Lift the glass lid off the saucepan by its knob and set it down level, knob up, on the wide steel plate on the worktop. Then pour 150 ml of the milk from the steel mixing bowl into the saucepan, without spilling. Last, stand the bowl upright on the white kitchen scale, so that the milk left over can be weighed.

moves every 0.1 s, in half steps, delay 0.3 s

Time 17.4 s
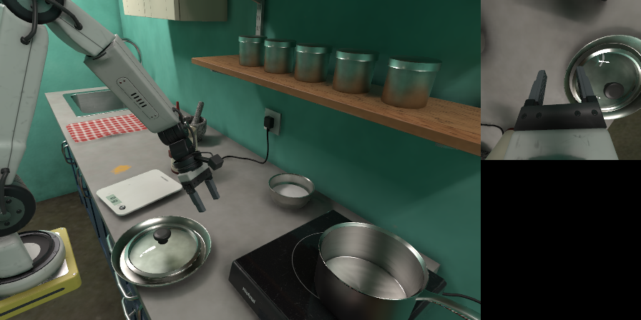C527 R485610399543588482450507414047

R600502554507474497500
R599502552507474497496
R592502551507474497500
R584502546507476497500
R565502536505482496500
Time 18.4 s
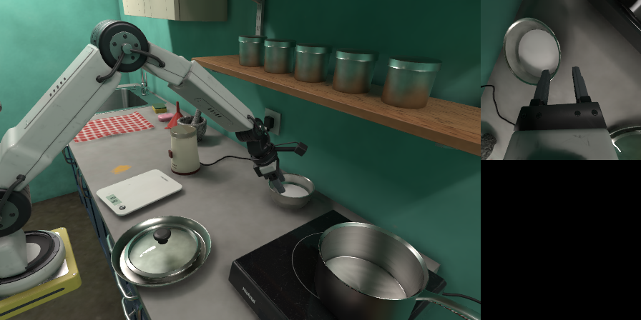C527 R531612425549586512490519402035

R505510502
R510520504
R519534505
R524544505
R526548506
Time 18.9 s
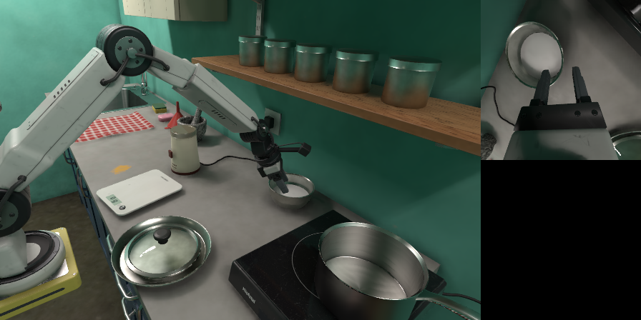C527 R533613425549586512491519402035

R527546508
R522536506
R515526505
R507514501
hold
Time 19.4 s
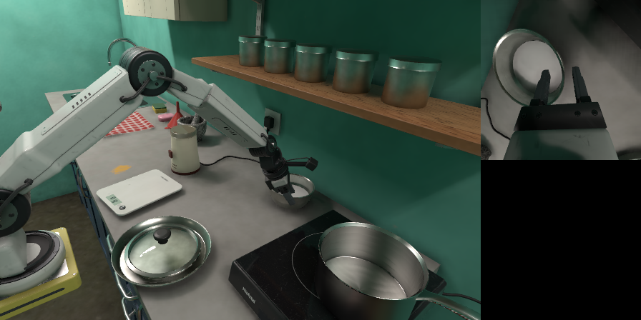C527 R539624427549586512491519402035

R500500500
R500500500500500500465
hold
hold
hold
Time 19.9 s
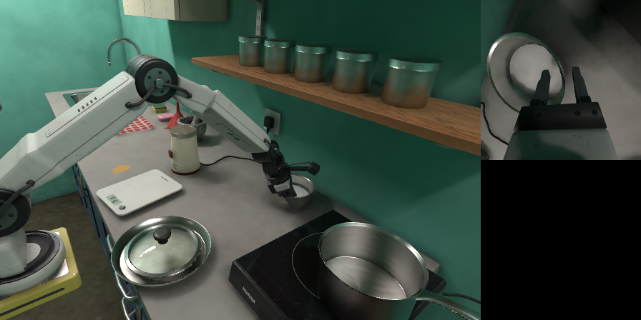C527 R541627427549586512491519402035

hold
hold
hold
hold
R498488501
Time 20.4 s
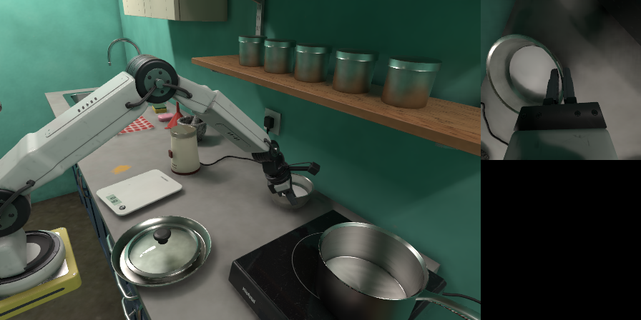C527 R541627427549586512491519402007

R497472497
R495448493
R494430485502502499500
R495420467502506499500
R493420447502512499500
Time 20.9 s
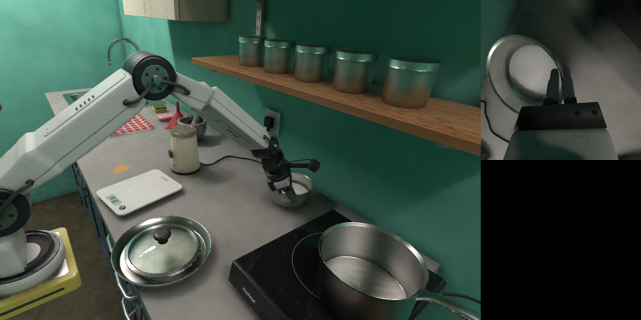C527 R540623427549586512491518402007

R495428424500516500500
R496436411500518500500
R497440404502520499500
R497440404502522499500
R497440404500522500500
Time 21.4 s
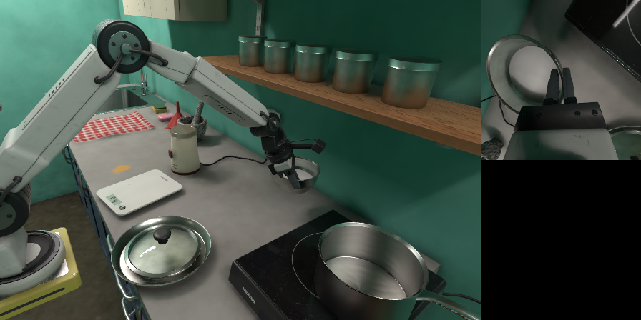C527 R539604413550586507482518403007

R495440403500520500500
R495442403502520499500
R497446402502522499500
R498454399500522500500
R497462398500522500500
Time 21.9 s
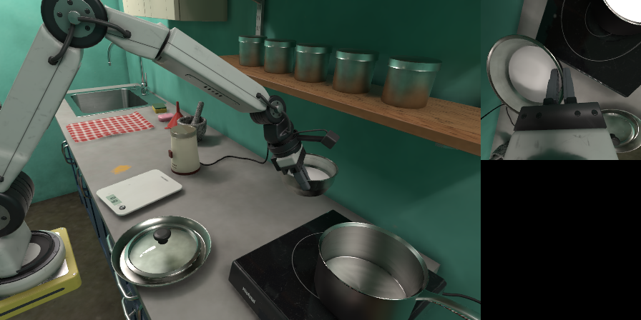C527 R538589388551586498464519408007

R494474396502522499500
R495482398502522499500
R495492409500522500500
R496498422500518500500
R498500442502512499500
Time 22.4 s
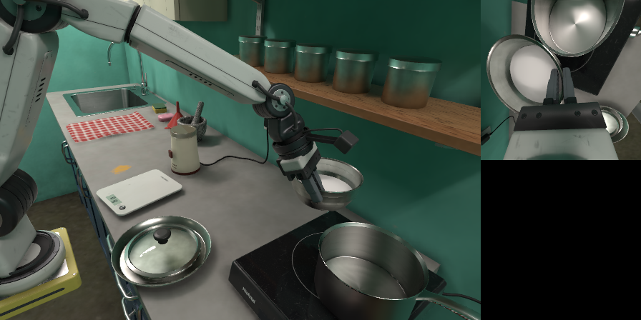C527 R537579360549586488447519418007

R497500462502508499500
R500500483
R500498494
R500498500501500497500
hold
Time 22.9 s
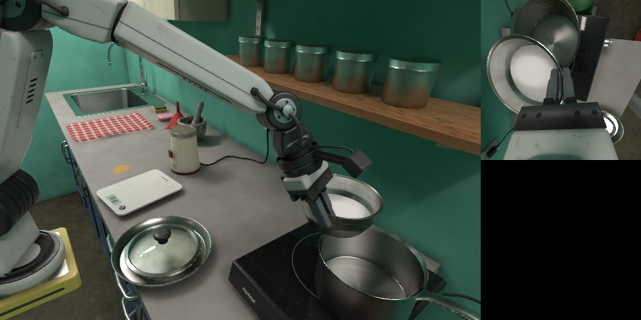C527 R536579344547587482437519425007

hold
hold
hold
R501498502504500505500
R499500503510500509500
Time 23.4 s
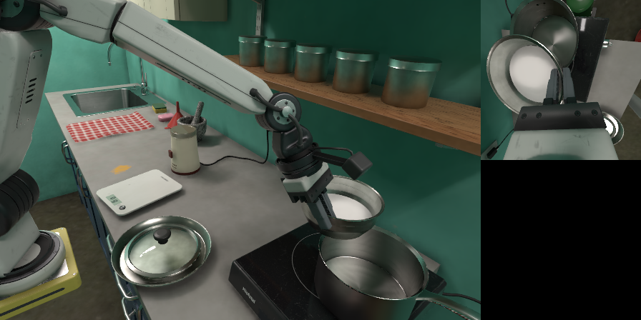C527 R536579344547586482437519425007

R498502501513500512500
R498504501515500515500
R500504500516500519500
R497504499519500520500
R497504499522500521500
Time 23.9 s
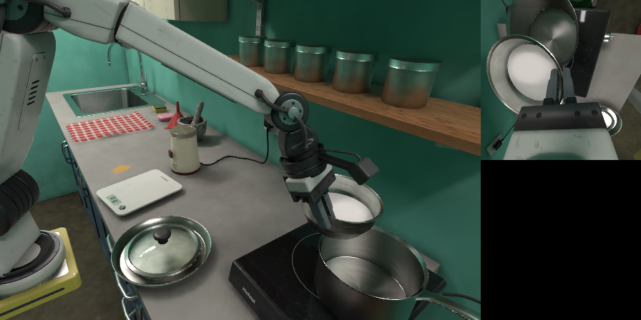C527 R536579344541591488435519426007

R500504500522500521500
R502502499521500524500
R502500499520500522500
R502498499518500518500
R501496497516502517500
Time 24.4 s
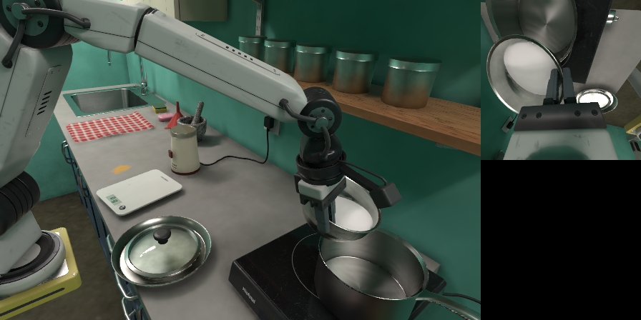C527 R536581344521598504432518429007

R501496497514500514500
R502496499511500511500
R502496499511500511500
R502496499511500511500
R502498499510500509500
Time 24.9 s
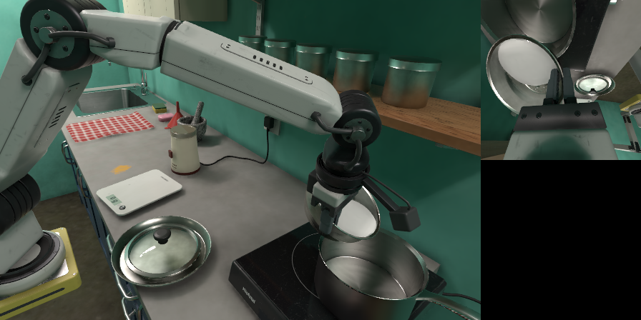C527 R536581344505598519429516432007

R501498497508500510500
R501498497509500511500
R501496497511500511500
R504496498510500509500
R504496498510502509500
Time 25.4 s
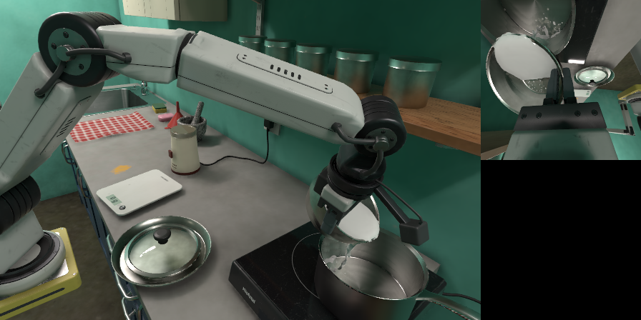C527 R536580343494596526427514433007

R504498498511502511500
R503498497511500511500
R503498497508500510500
R503498497508500510500
R502496499510500509500
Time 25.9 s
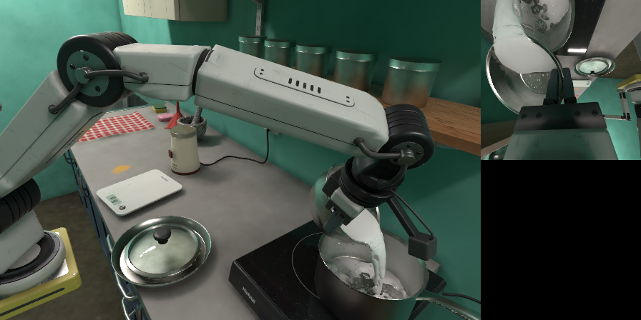C527 R537580343485592535425513435007

R502496499510500509500
R504494498508500510500
R503496497507500508500
hold
R502498499503500501500
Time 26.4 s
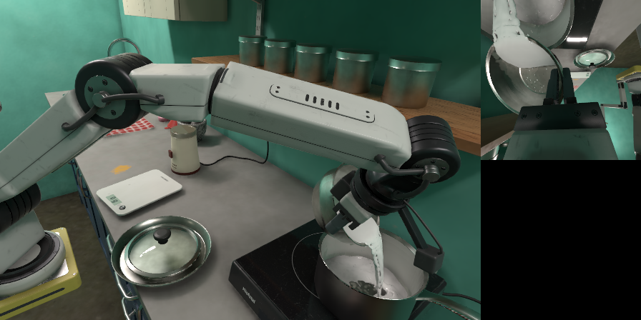C527 R538579342477588542424511435007

hold
hold
hold
hold
hold
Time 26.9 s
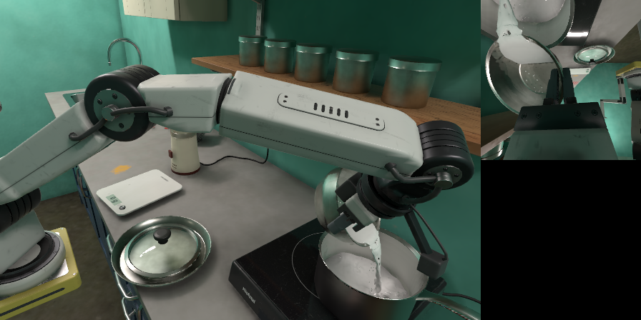C527 R538579342474586544424510436007

hold
hold
hold
hold
hold
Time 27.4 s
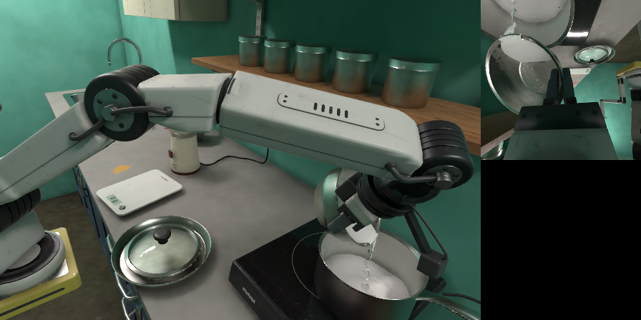C527 R538579342474586544424510436006

hold
hold
hold
hold
hold
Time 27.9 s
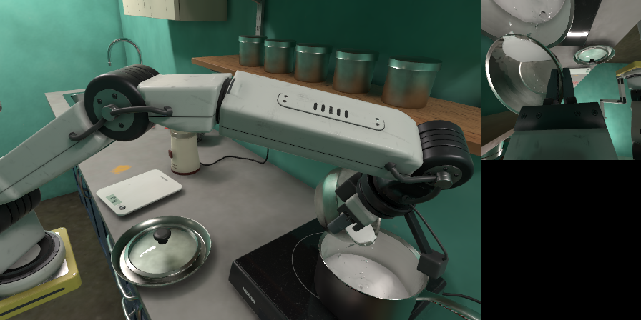C527 R538579342474586544424510436006

hold
hold
hold
hold
R498500501497498497500
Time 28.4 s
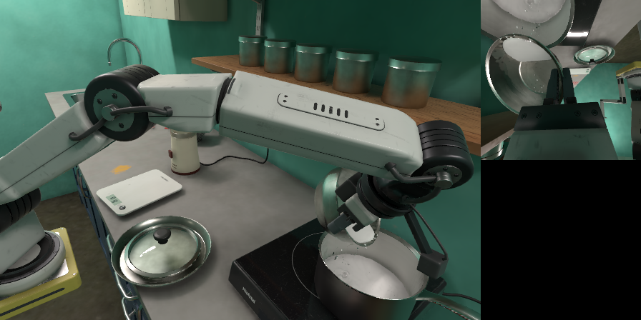C527 R538579342474586544424510436006

R496500502493498494500
R497502503488498487500
R497502503486500482500
R495504504482500477500
R495504504479500474500
